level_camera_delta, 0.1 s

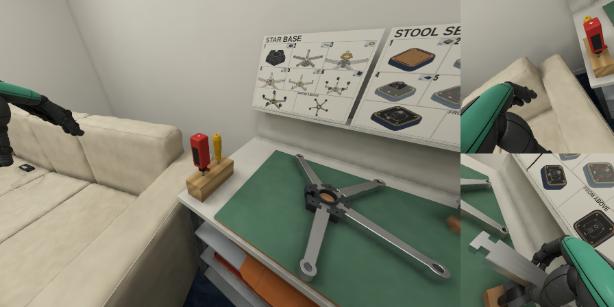R 661 285 256, -2 97 22, -16 -22 96, 24, tips 15 27 124, 24 66 125, 7 66 125, -10 42 56, -22 41 51. L -363 146 265, 1 100 0, -20 0 -98, 96, tips 15 12 123, 21 -106 124, 4 -106 125, -13 -107 122, -28 -104 102. Base. Head 0 20. Camera 432, 0 54 84, 100 0 0

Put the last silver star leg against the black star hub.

R469499508499481500485t502520494i499490497m499492497r500500500l500500500 L500500500 B500500500
